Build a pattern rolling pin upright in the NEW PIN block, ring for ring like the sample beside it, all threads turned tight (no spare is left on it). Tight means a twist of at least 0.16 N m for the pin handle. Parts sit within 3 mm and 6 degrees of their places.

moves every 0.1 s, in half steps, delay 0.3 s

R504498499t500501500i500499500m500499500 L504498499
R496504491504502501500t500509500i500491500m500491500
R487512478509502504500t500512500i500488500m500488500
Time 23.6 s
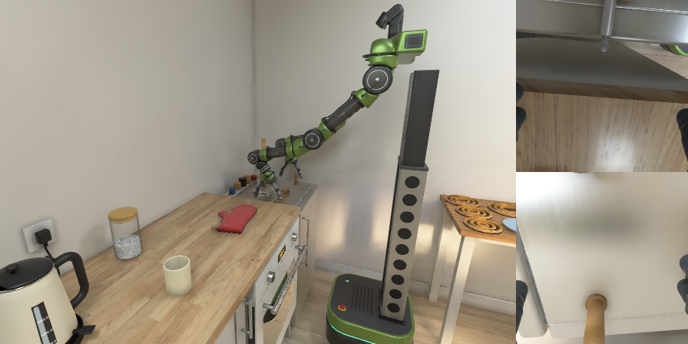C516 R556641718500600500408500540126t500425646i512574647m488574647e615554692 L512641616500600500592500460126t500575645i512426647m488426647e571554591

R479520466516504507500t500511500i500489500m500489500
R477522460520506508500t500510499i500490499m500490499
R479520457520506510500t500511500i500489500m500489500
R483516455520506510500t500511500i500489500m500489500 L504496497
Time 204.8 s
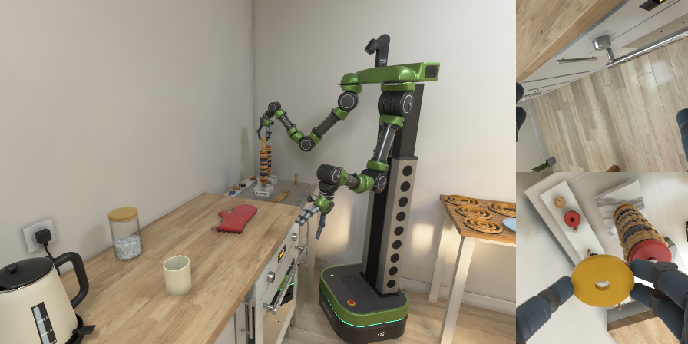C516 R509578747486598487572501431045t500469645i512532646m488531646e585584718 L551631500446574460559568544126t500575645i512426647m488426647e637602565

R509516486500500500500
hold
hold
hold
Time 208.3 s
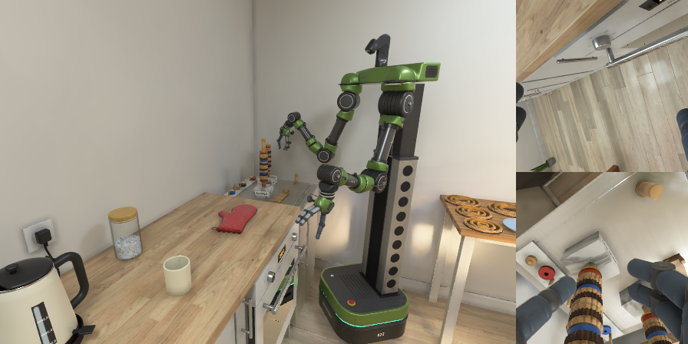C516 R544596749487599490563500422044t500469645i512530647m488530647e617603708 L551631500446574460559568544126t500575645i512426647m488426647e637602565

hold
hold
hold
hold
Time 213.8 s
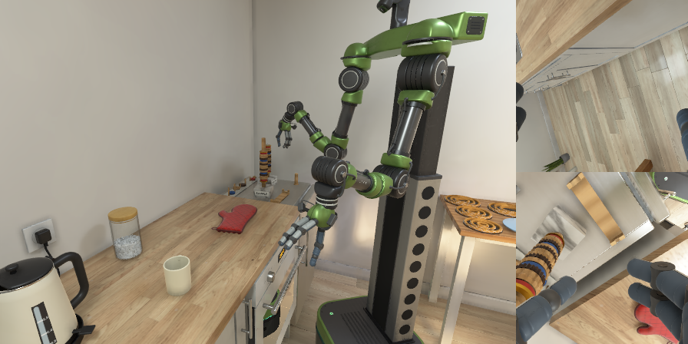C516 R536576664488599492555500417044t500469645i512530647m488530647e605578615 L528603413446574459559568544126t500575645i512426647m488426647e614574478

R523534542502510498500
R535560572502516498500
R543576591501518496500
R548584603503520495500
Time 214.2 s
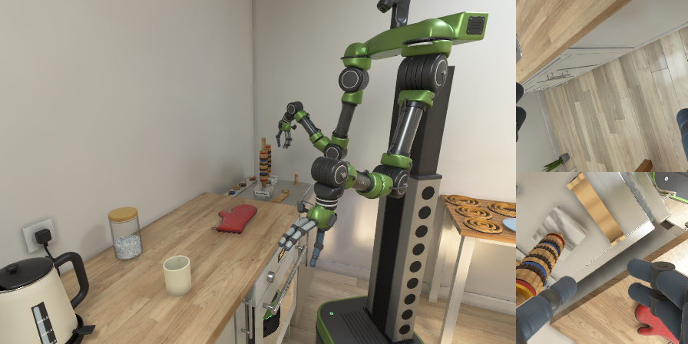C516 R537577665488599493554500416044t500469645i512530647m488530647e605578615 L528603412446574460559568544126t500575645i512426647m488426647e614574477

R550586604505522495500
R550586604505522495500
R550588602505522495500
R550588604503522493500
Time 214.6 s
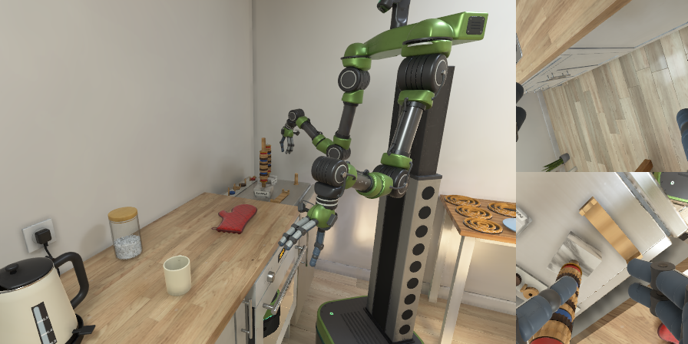C516 R543589680490599494545499411044t500469645i512530647m488530647e608578615 L528603413446574460559568544126t500575645i512426647m488426647e614574477

R548586604503522493500
R548586606505524493500
R548586606505524495500
R550586606505522495500
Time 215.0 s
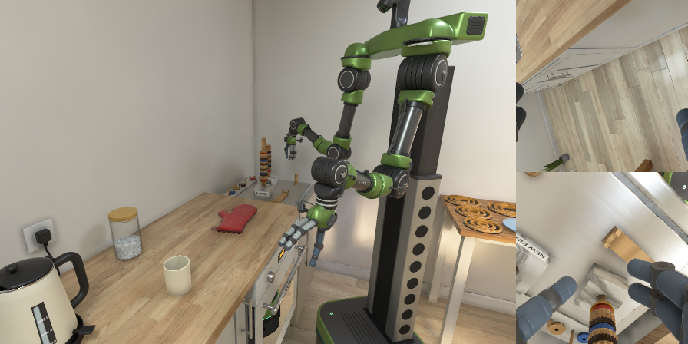C516 R551604697493600497534499406044t500469645i512530647m488530647e609578616 L528603413446574460559568544126t500575645i512426647m488426647e614574477

R550586604503522495500
R548586603503522493500
R545582601503522493500
R540570586503518495500
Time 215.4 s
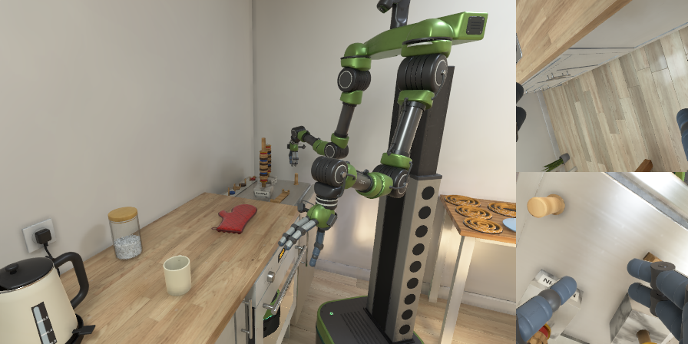C516 R559619715496600499521500402044t500469645i512530647m488530647e608577623 L528603413446574460559568544126t500575645i512426647m488426647e614574477

R532552567503514495500
R520530539
hold
hold
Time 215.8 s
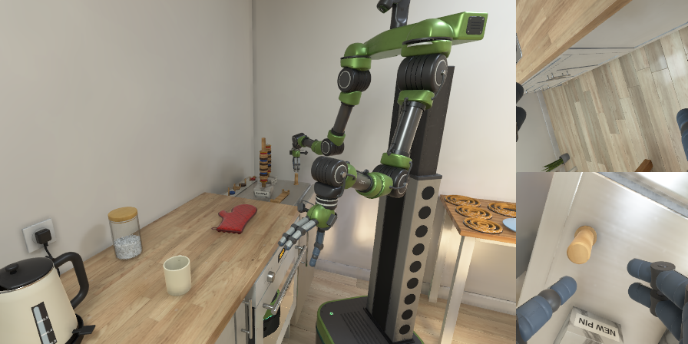C516 R567632731499600499509499400044t500469645i512530647m488530647e605573634 L528603413446574460559568544126t500575645i512426647m488426647e614574477

hold
hold
hold
R503518505t500502500i500498500m500499500
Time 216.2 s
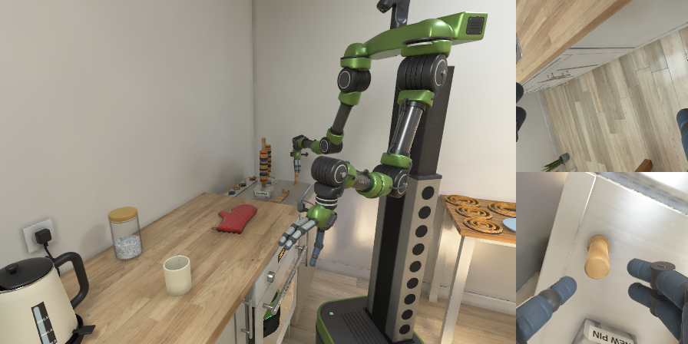C516 R568635734500600500507500400044t500469645i512530647m488530647e604572638 L528603413446574459559568544126t500575645i512426647m488426647e614574477

R504538511500502502500t500505499i500496499m500496499
R506560511t500501500i500499500m500499500
R504568507t500505499i500496499m500496499
R502564502t500502500i500497500m500498500
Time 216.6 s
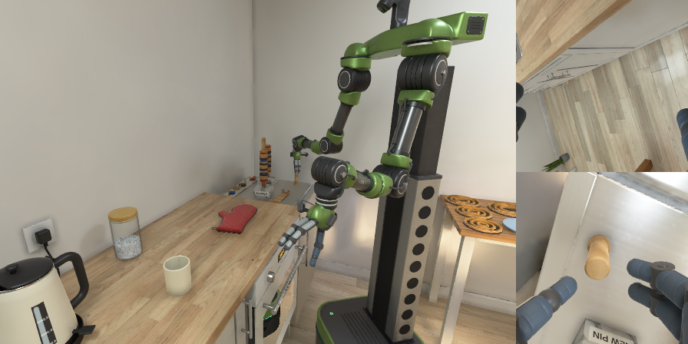C516 R568637735500600500507500400042t500470645i512529647m488530647e604572638 L528603413446574459559568544126t500575645i512426647m488426647e614574477

R502552500t500510500i500489500m500489500
R502530500t500510501i500489501m500489501
R504514497t500509500i500490500m500489500
Rt500504499i500497499m500497499
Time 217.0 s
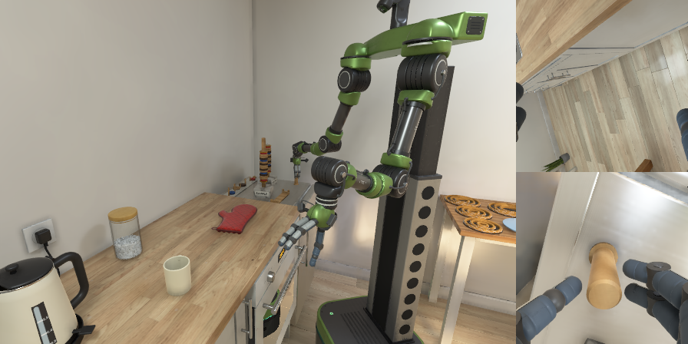C516 R569646736500600500506500400035t500474645i512526646m488527646e603570641 L528603413446574459559568544126t500575645i512426647m488426647e614574477

R504496497t500506497i500495497m500497498
R502474498t500507496i500494497m500497498
R500444500
R488408500500504500500t500507498i500492498m500495499
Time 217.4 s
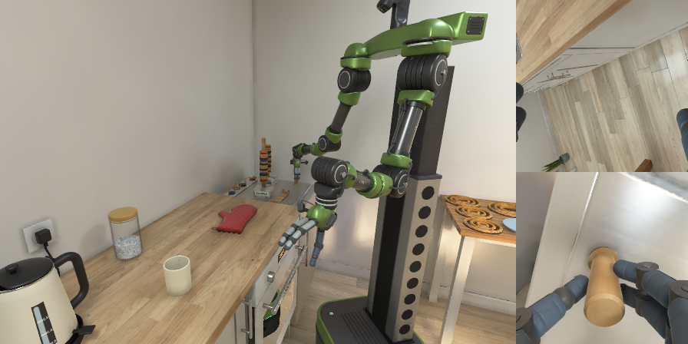C516 R569650736500600501506501400019t500482645i512518647m488517646e602570642 L528603413446574459559568544126t500575645i512426647m488426647e614574477

R474384501500508500500
R457374501500512500500
R443374500500516500500
R435376501498520500500t500509497i500491497m500494498
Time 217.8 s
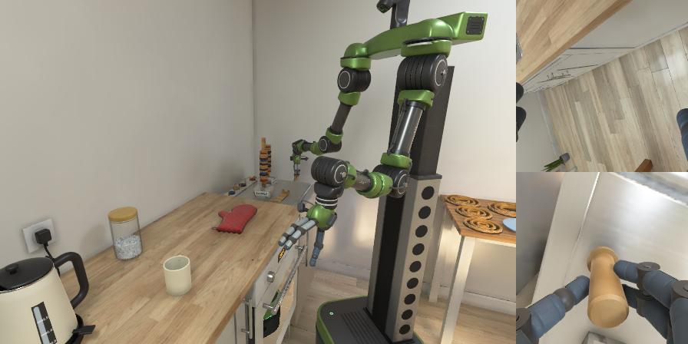C516 R568641736500600501505501400018t500483644i512518646m488517646e603571640 L528603413446574459559568544126t500575645i512426647m488426647e614574477

R433376502498520500500t500510497i500490497m500493498
R433378502498520500500t500511496i500489496m500492497
R435376501500520500500t500506498i500492498m500495499
R437374503500520500500
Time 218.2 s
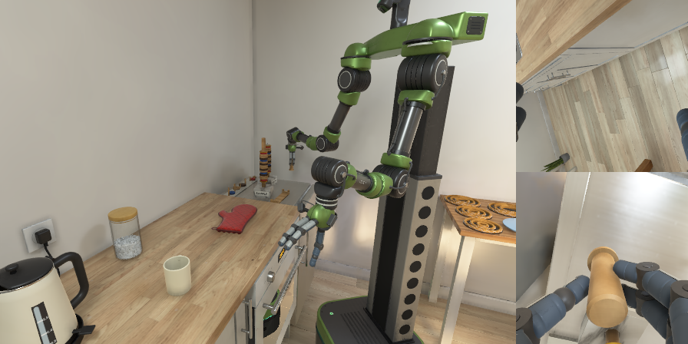C516 R558620736500600501495501400017t500483644i512518646m488517646e599569642 L528603413446574459559568544126t500575645i512426647m488426647e614574477

R439372500500520500500
R439374500498520500500m500495498
R437376501500520500500
R431378502500520500500
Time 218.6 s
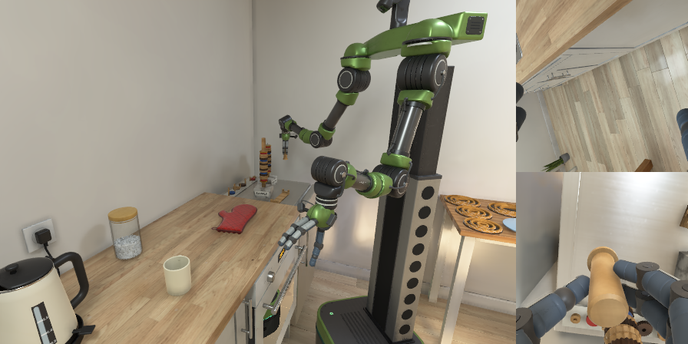C516 R548602737500600501485501401017t500483644i512518647m488517646e591564648 L528603413446574459559568544126t500575645i512426647m488426647e614574477

R425384501500520500500
R413400502500522500500
R404424501498522500500
R412462500498518500500
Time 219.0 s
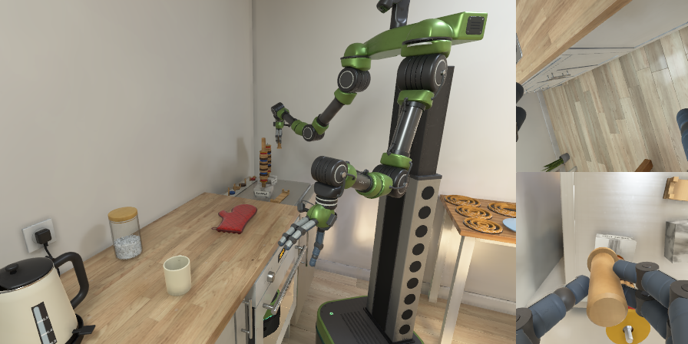C516 R535579737500600501472501404017t500483645i512518647m488517646e581556655 L528603413446574459559568544126t500575645i512426647m488426647e614574477

R432496498500512500500
R463510497
hold
R498500498500502502500
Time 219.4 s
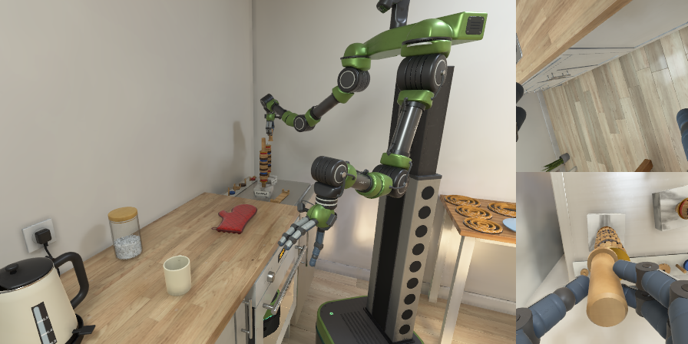C516 R520568738500600500461500408017t500483645i512518647m488517646e569542661 L528603413446574459559568544126t500575645i512426647m488426647e614574477

hold
hold
hold
R502500498498500502500
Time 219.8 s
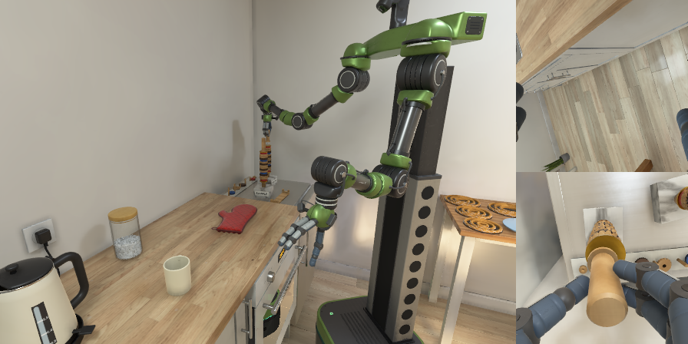C516 R516570738500600500459500409017t500483645i512518647m488517646e566540661 L528603413446574459559568544126t500575645i512426647m488426647e614574478

R501504496495500503500
R503508495
R504510497496492503500
R504508497498456502500
R502506498500412500500
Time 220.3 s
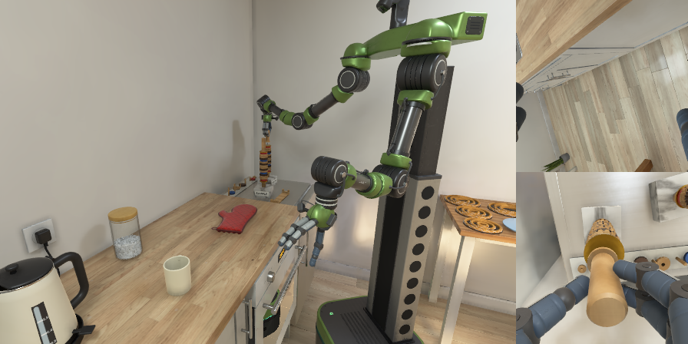C516 R516570738499600499459499409017t500483645i512518647m488517646e566539661 L528603413446574459559568544126t500575645i512426647m488426647e614574477

R502504498500380500500
R502502498502374502500t500507498i500491497
R502504500502408502500t500508497i500490496m500494498
R502506500502448502500t500510497i500489496m500493498
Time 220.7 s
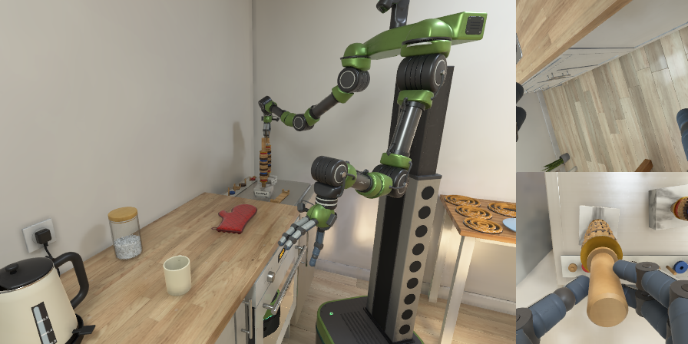C516 R516572737498600497471497404017t500483645i512518647m488517646e568542661 L528603413446574459559568544126t500575645i512426647m488426647e614574477

R502504500
Rt500507498i500492497m500496499
hold
R504498497
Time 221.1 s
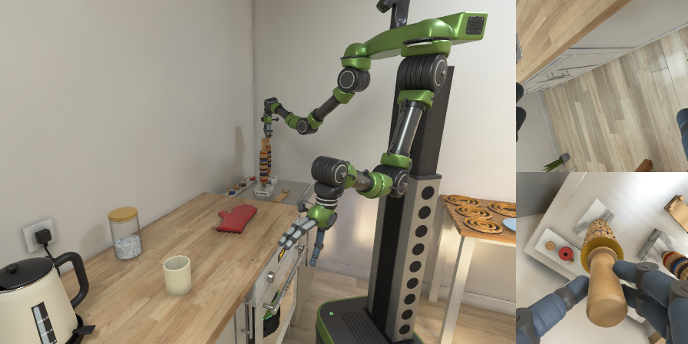C516 R516573738500600497536497407017t500483645i512517646m488517646e573547660 L528603413446574459559568544126t500575645i512426647m488426647e614574477

hold
hold
hold
hold
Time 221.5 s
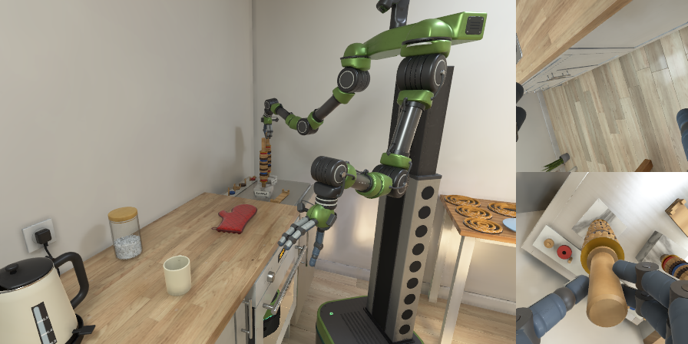C516 R515574737500600497538497407017t500483645i512518646m488517646e574547660 L528603413446574459559568544126t500575645i512426647m488426647e614574477

R504496497
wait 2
R504498497504502501500
R505500497506512501500t500506498
R505502497506550499500i500493497m500497499
R505504497502592500500
R504504497500624500500
R504506499500638500500t500508497i500492497m500495498
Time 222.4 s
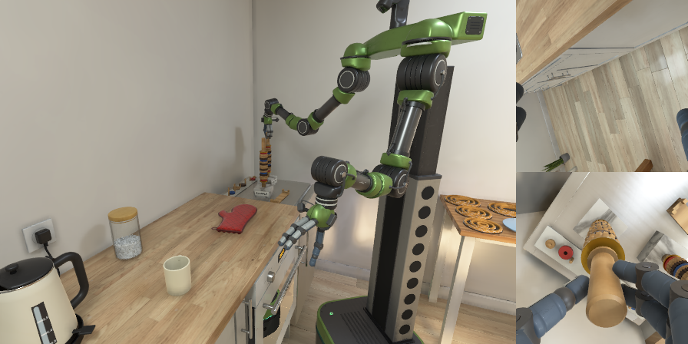C516 R516574737500600499536499407017t500483645i512517646m488517646e574548659 L528603413446574459559568544126t500575645i512426647m488426647e614574477

R504506499502642498500t500510496i500491497m500493498
R506506499502644498500t500511496i500490497m500492497
R505506497500644498500t500512496i500489497
R507504496500636498500t500509497i500492498m500494498
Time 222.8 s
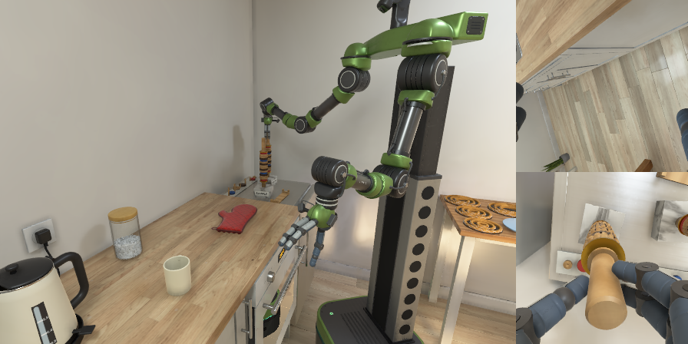C516 R516574737499600499477499403017t500483645i512517646m488517646e569544659 L528603413446574459559568544126t500575645i512426647m488426647e614574477

R507502496500602498500t500503499i500497499m500498499
R507500496500554498500t500499500i500501500m500501500
R504498497498482498500t500498500i500502500m500502500
R502496498498420498500t500497500i500503500m500503500
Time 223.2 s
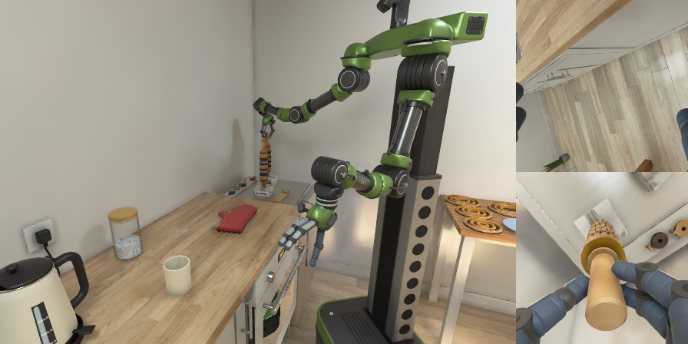C516 R516575737499600501413499450017t500483644i512517646m488517646e561528666 L528603413446574460559568544126t500575645i512426647m488426647e614574478

R502494498500378500500
R504492497500360500500
R504492497502356500500
R504492499502356500500t500502501i500498501m500498501
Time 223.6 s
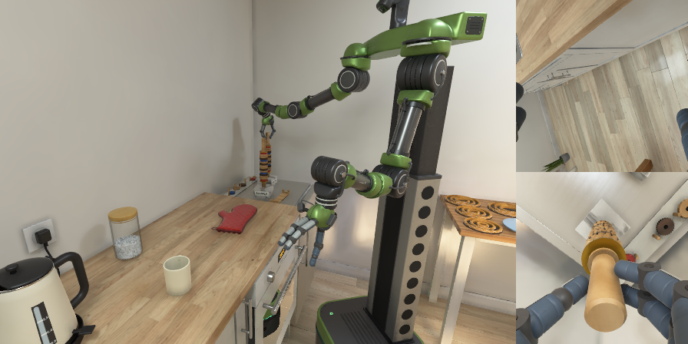C516 R516575737500600500407500463021t500481645i512519646m488519646e560526667 L528603413446574459559568544126t500575645i512426647m488426647e614574477

R502492500502356500500t500503501i500497501m500497501
R502494500502364502500t500503501
R502500500502398502500t500503499i500498499m500497499
R502508500502446502500t500511495i500492497m500492497
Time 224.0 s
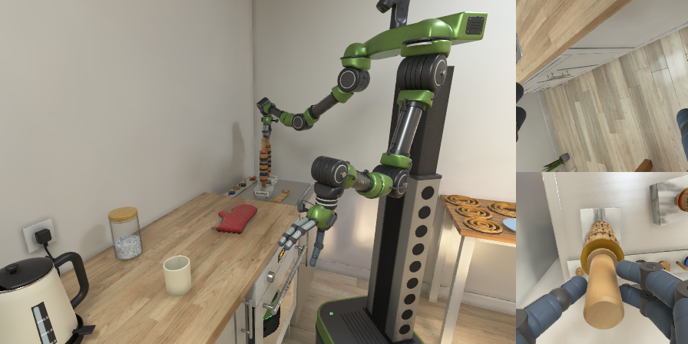C516 R516574737500600499461499408024t500479645i512520646m488520646e567542660 L528603413446574459559568544126t500575645i512426647m488426647e614574477

R504510499500518500500t500517492i500487495m500487495
R505510497500580500500t500514494i500489496m500490496
R505508495500624500500m500489497
R505510497500642500500t500514495i500488496m500488496
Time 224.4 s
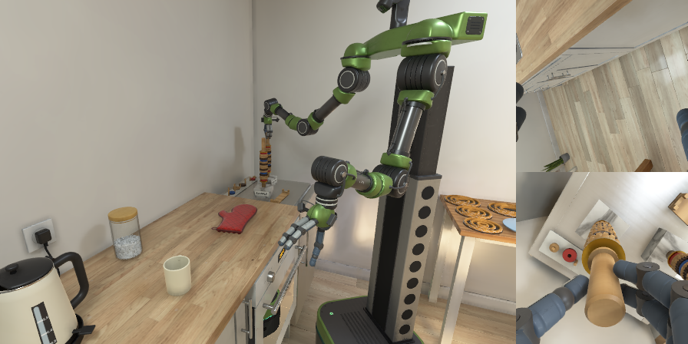C516 R516574738500600500533500406018t500482645i512518646m488517646e574548658 L528603413446574459559568544126t500575645i512426647m488426647e614574477

R504510499500646500500
R506512501500648498500
R506512501500648498500m500487496
R508510498499642496500t500511496i500491497m500490497
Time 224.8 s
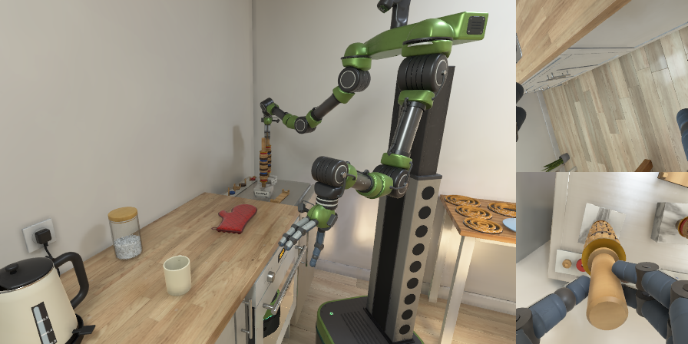C516 R516574737499600500479499402016t500484644i512517645m488517646e569544659 L528603413446574460559568544126t500575645i512426647m488426647e614574477

R507504496499606496500t500504499i500497499m500497499
R507500496499558496500t500499500i500501500m500501500
R506498499501484496500t500498500i500502500m500502500
R504496499502422498500t500497500i500503500m500503500
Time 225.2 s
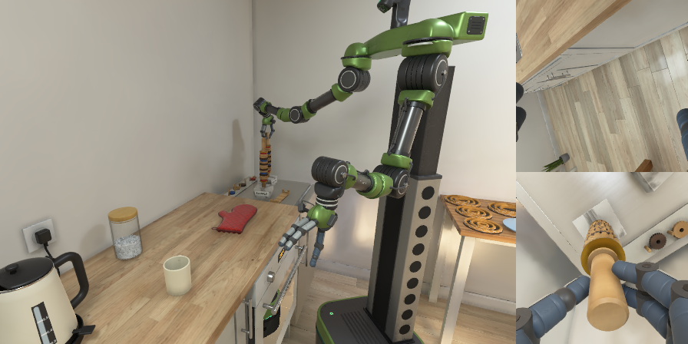C516 R516575737498600500414498449016t500484644i512517645m488517646e561528666 L528603413446574460559568544126t500575645i512426647m488426647e614574477

R504494499502378498500m500502500
R505490497502362500500
R505490497502356500500
R504490499502356500500t500501501i500498501m500497501
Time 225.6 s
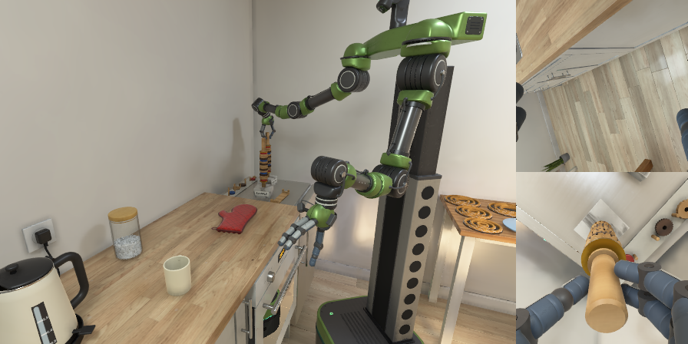C516 R516575737499600500407499462020t500481644i512519646m488519646e560526667 L528603413446574459559568544126t500575645i512426647m488426647e614574477

R502492500502356500500t500502501i500497501
R502494500502364500500m500496500
R502502500502398502500t500504499i500497499m500496499
R502508500502446502500t500513495i500490497m500489496
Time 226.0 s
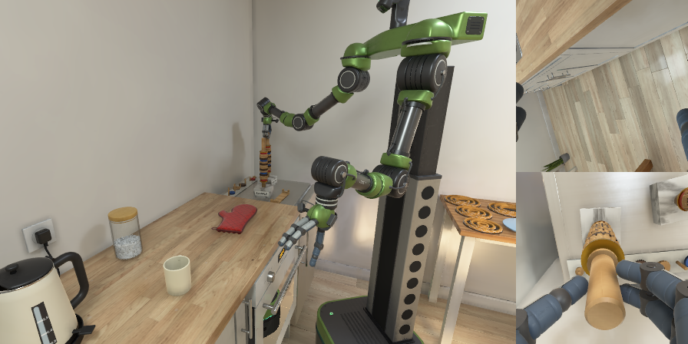C516 R516574737499600499471499404023t500480644i512520646m488520646e568542660 L528603413446574459559568544126t500575645i512426647m488426647e614574477

R506510499500520500500t500521490i500483493m500484493
R505510497500582500500t500518492i500486495m500486495
R505508497500624500500t500516493
R505510497500640500500t500515494m500488496
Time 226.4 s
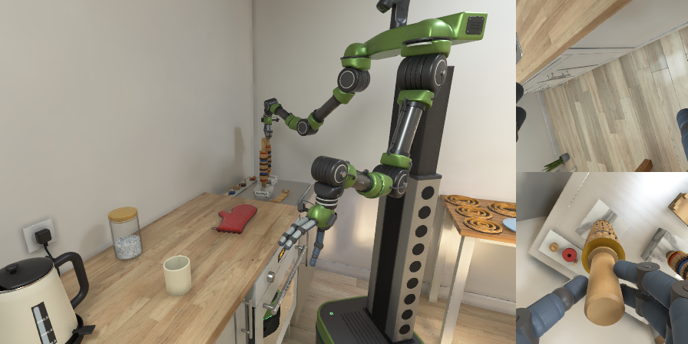C516 R516574737500600500533500406018t500482645i512518646m488516646e574548659 L528603413446574459559568544126t500575645i512426647m488426647e614574477

R506510499500646498500i500488496
R506512501500648498500
R506512499499648496500t500514495
R506510499499642496500t500511496i500491497m500491497
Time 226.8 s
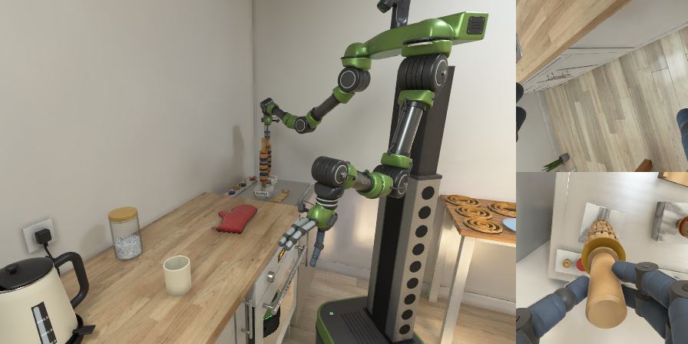C516 R516574737499600500490500401016t500483644i512517646m488516646e569544659 L528603413446574460559568544126t500575645i512426647m488426647e614574477

R507506496499606496500t500504499i500497499m500497499
R509500496501566496500t500499500i500501500m500501500
Rt500498500i500502500m500502500
Rt500497500i500502500m500502500
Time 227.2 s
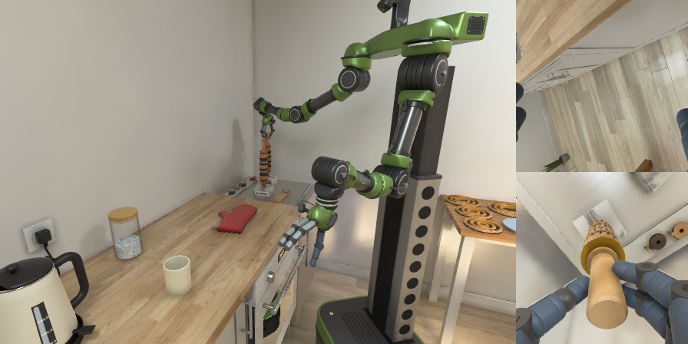C516 R516575737498600500414498449016t500484644i512517646m488516646e561528666 L528603413446574460559568544126t500575645i512426647m488426647e614574477

hold
R505494497i500501500m500501500
hold
Rt500501500
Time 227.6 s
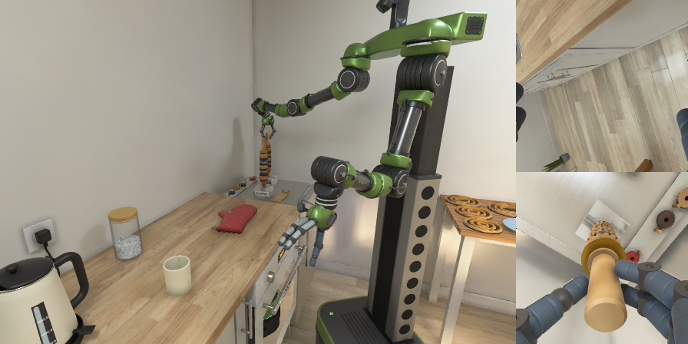C516 R516575737500600500403500475021t500481644i512519646m488519646e559521669 L528603413446574459559568544126t500575645i512426647m488426647e614574477

hold
R504498499500494500500
R502496500500454500500
R502496500500410500500
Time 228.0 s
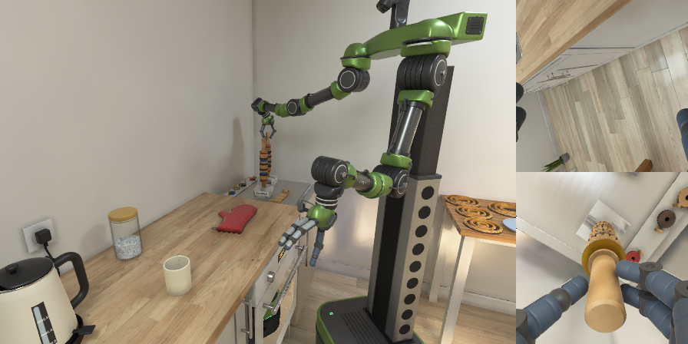C516 R517575737500600500403500475023t500480644i512520646m488520646e559520669 L528603413446574459559568544126t500575645i512426647m488426647e614574477

R502494498500374500500
R504492497502362500500
R504492497502358500500
R504492499502356500500t500501502i500497501m500497501
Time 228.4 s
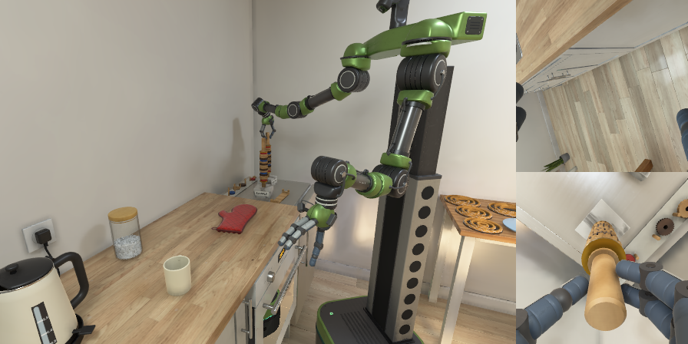C516 R516575737500600500407500463022t500480644i512520646m488520646e560526667 L528603413446574459559568544126t500575645i512426647m488426647e614574477

R502494500502356500500m500496501
R502494500502362500500t500503501i500496500
R502502500502398502500t500509497i500494498m500494498
R502508500502446502500t500517492i500488495m500488495
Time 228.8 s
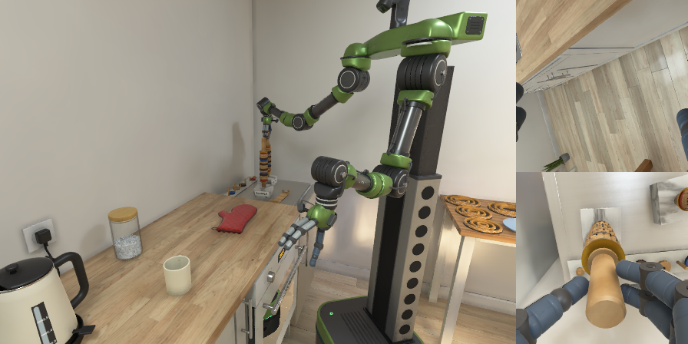C516 R516574737500600499470499405022t500480644i512520646m488520646e567542660 L528603413446574459559568544126t500575645i512426647m488426647e614574477

R504510499500520502500
R505510497500582500500t500513495i500488496m500490497
R505510497498624500500t500512496m500491497
R506510499500640498500
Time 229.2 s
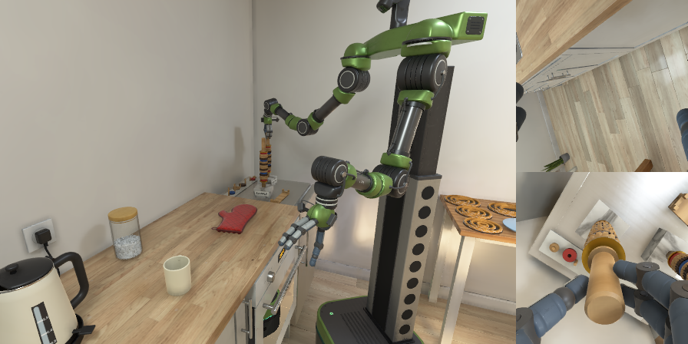C516 R516574737500600500533500406017t500483645i512518646m488516646e574548658 L528603413446574459559568544126t500575645i512426647m488426647e614574478

R506512499500646498500
R506512499500648498500i500489497
R508512498500648498500
R508510498500642498500t500509497i500492498m500494498
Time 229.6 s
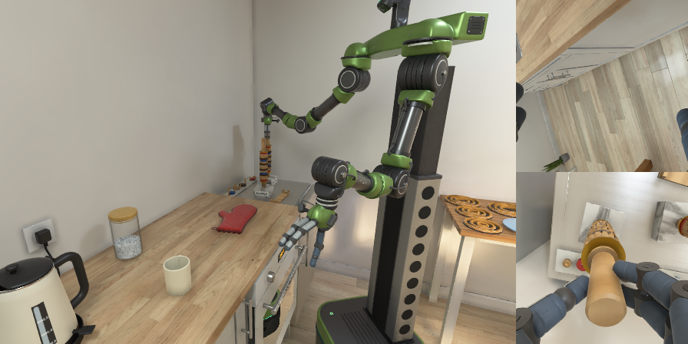C516 R516574737499600499480499402016t500483644i512518646m488515646e569544659 L528603413446574460559568544126t500575645i512426647m488426647e614574477

R508504498501606496500t500503499i500497499m500498499
R508498498501558496500t500499500i500501500m500501500
R506496499501484496500t500498500i500502500m500502500
R504494499500422498500t500497500i500503500m500503500
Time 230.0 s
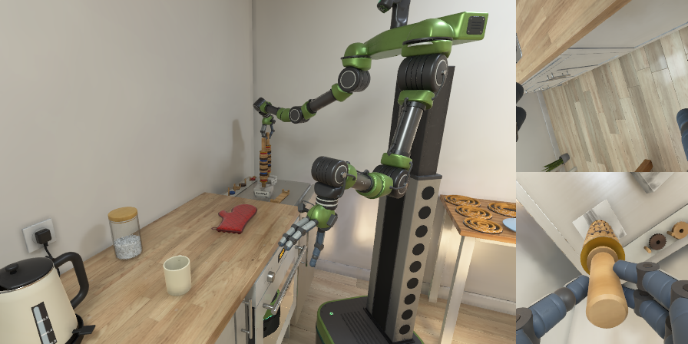C516 R516575737498600500420498440016t500483644i512518646m488515646e561528666 L528603413446574460559568544126t500575645i512426647m488426647e614574477

R504492497500380498500m500503500
R505490497502362500500t500498500
R505490497502358500500i500500499
R504492499502356500500t500502501i500497501m500497501
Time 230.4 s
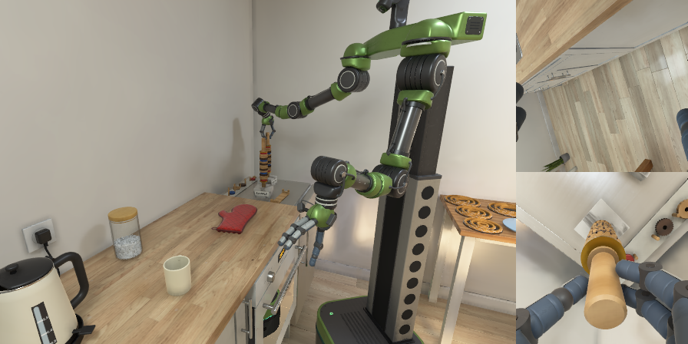C516 R516575737499600500407499462020t500481645i512520646m488517646e560526667 L528603413446574459559568544126t500575645i512426647m488426647e614574477

R502492500502356500500t500503501i500496501
R502494500502362500500
R502502500502398502500t500503499i500498499m500498499
R502508500502446502500t500510496i500493497m500493497
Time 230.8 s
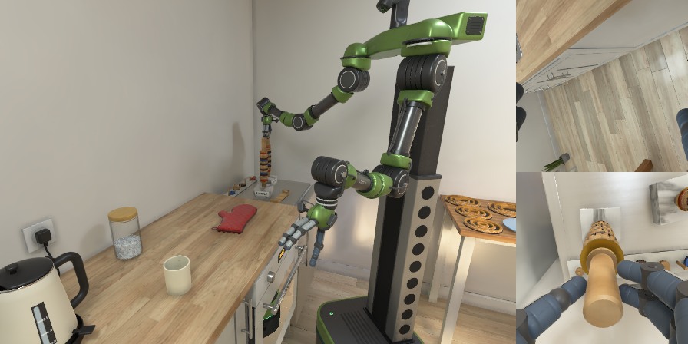C516 R516574737499600499461499408024t500479645i512521646m488519646e567542660 L528603413446574459559568544126t500575645i512426647m488426647e614574477

R506510499500520502500t500515493i500489495m500489495
R505508497500582500500t500513495m500491497
R505508497500624500500t500513495i500489497m500490497
R505508497500640500500t500514494i500488496m500489496
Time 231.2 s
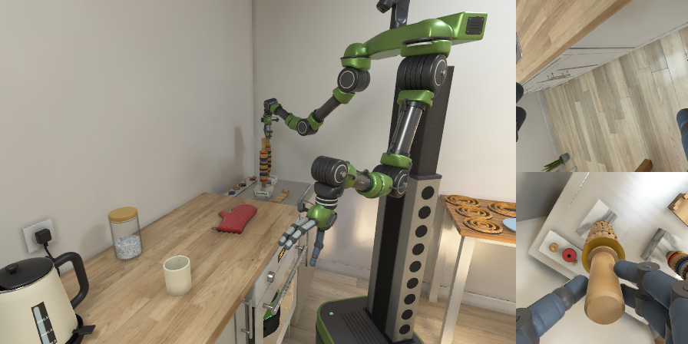C516 R516574737500600500533500406018t500482645i512518646m488516646e574548659 L528603413446574459559568544126t500575645i512426647m488426647e614574477

R506510499500646498500t500515494i500487496m500488496
R506510499500648498500
R506510499500648498500
R506510499501640496500t500511496i500490497m500490497
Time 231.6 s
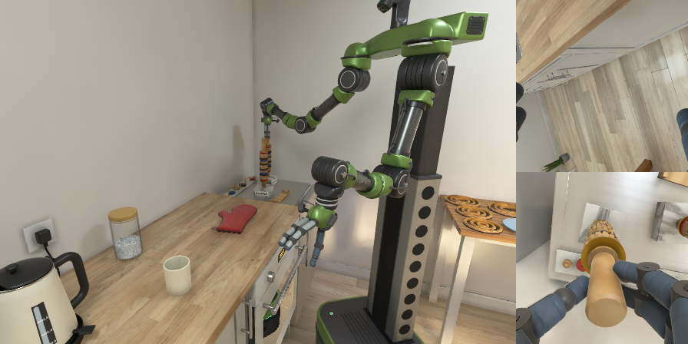C516 R516575737499600500489499401016t500483644i512518646m488515646e569544659 L528603413446574459559568544126t500575645i512426647m488426647e614574477

R508504498501606496500t500504499i500496499m500497499
R510500498501558496500t500499500i500501500m500501500
R508498498500484498500t500498500i500502500m500502500
R504496499500422498500t500498500i500502500m500503500
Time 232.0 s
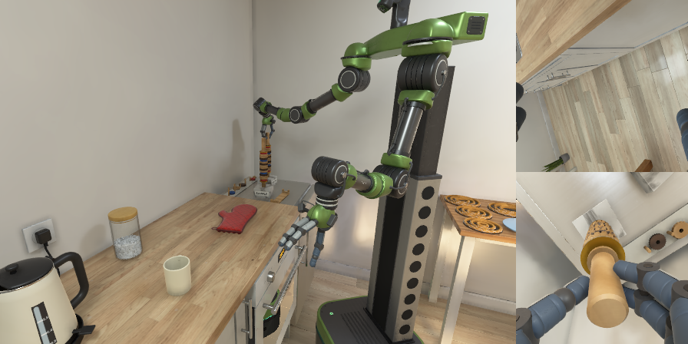C516 R516575737498600500414498449016t500484644i512518646m488515646e561528666 L528603413446574460559568544126t500575645i512426647m488426647e614574477

R504494497500380498500m500502500
R504490497502362500500t500499500i500501500
R505490497502358500500
R504490499504356499500t500501502i500497501m500498501
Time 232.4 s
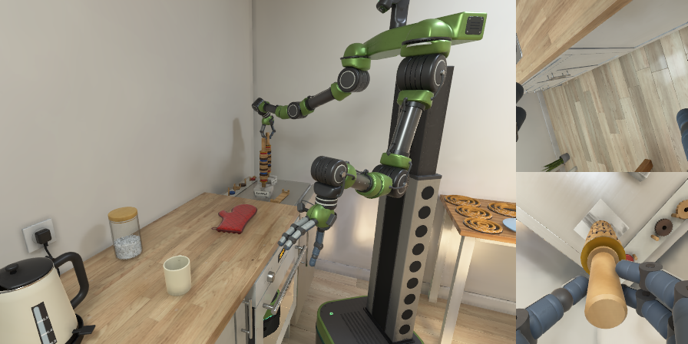C516 R516575737499600500411499455021t500481644i512520646m488517646e560526667 L528603413446574459559568544126t500575645i512426647m488426647e614574477

R504492499504356499500m500497501
R502494500502362500500t500500501i500496501
R502502500502398502500t500504498i500497499m500497499
R502508500502446502500t500514494i500491496m500491496
